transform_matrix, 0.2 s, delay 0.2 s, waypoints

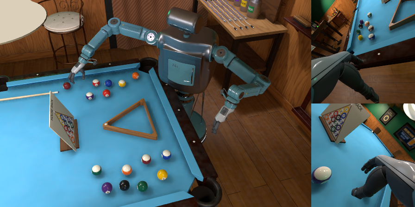R 472 -645 880, 6 -6 -100, 91 -42 8, 63, tips 15 8 124, 21 86 125, 4 86 125. L 502 376 929, -16 5 -99, -94 29 17, 96, tips 15 12 123, 21 -106 124, 4 -106 125. Base. Camera 1595 477 2063, -66 -31 -68, -43 90 1
right matrix: 0.421 0.905 0.060 0.472 0.907 -0.418 -0.057 -0.645 -0.026 0.078 -0.997 0.880; gripper: 0.063; thumb: 0.015 0.008 0.124; index: 0.021 0.086 0.125; middle: 0.004 0.086 0.125
left matrix: -0.297 -0.941 -0.164 0.502 -0.955 0.294 0.048 0.376 0.003 0.171 -0.985 0.929; gripper: 0.096; thumb: 0.015 0.012 0.123; index: 0.021 -0.106 0.124; middle: 0.004 -0.106 0.125
base: 0.000 0.000 0.000

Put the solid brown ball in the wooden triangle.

right matrix: 0.633 0.763 0.135 0.464 0.774 -0.624 -0.102 -0.737 0.007 0.169 -0.986 0.863; gripper: 0.064
left matrix: -0.303 -0.939 -0.161 0.502 -0.953 0.297 0.059 0.377 -0.008 0.171 -0.985 0.930
